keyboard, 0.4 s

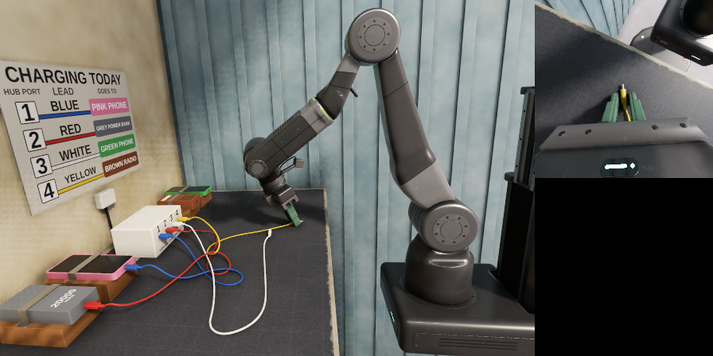R 50 355 845, 38 91 15, 38 0 -92, 19. Base. Camera 371, -2 26 97, 100 7 0

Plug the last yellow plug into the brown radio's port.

> f1 x19
